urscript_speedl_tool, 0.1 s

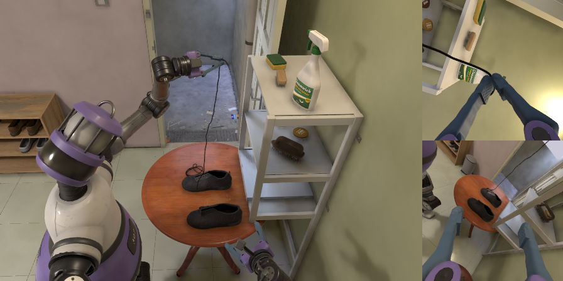R 117 874 524, -28 43 86, 82 -36 45, 100. L 38 511 1010, 92 4 39, -20 -81 55, 0. Camera 1322, 1 66 75, 100 -2 0

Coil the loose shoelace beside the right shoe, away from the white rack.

speedl(in_tool([0.000, 0.000, 0.000, 0.00, 0.00, 0.00]), a=5) # right
rq_move(0) # right
speedl(in_tool([0.050, -0.120, 0.087, 0.19, 0.03, -0.02]), a=5) # left
rq_move(253) # left
